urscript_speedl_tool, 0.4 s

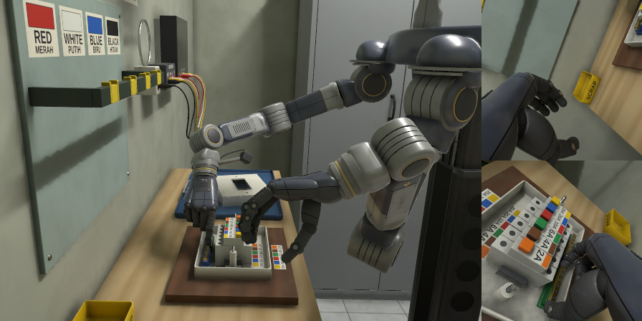R -66 428 887, 1 100 -1, -1 -1 -100, 34, tips 14 13 124, 14 78 125, 6 45 63, -11 43 56, -22 42 51. L 50 285 558, -42 86 -27, 84 26 -47, 46, tips 15 -16 124, 21 -77 125, 4 -78 125, -12 -78 122, -27 -80 109. Base. Camera 483, 1 26 96, 100 -2 0

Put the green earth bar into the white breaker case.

speedl(in_tool([0.000, -0.003, 0.017, 0.00, 0.00, 0.00]), a=5) # right
rq_move(206) # right
set_thumb([0.000, 0.000, 0.000]) # right
set_index([0.000, 0.000, 0.000]) # right
set_middle([0.000, 0.000, 0.000]) # right
set_ring([0.000, 0.000, 0.000]) # right
set_little([0.000, 0.000, 0.000]) # right
speedl(in_tool([0.001, 0.000, -0.002, 0.00, 0.00, 0.00]), a=5) # left
rq_move(132) # left
set_thumb([0.000, 0.000, 0.000]) # left
set_index([0.000, 0.000, 0.000]) # left
set_middle([0.000, 0.000, 0.000]) # left
set_ring([0.000, 0.000, 0.000]) # left
set_little([0.000, 0.000, 0.000]) # left
set_base([0.000, 0.000, 0.000])
